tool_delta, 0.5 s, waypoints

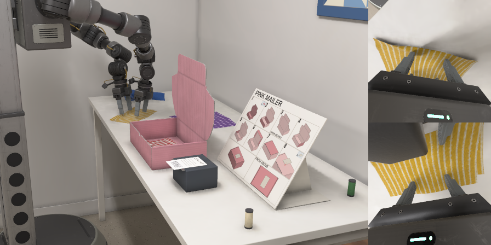R -209 607 2189, -17 98 7, 38 0 93, 72. L -287 607 2220, 16 98 -7, 38 0 93, 73. Base. Camera 1412, 0 29 96, 100 -1 0

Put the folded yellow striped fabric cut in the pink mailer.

R498500509500500499500 L500500509500500500500
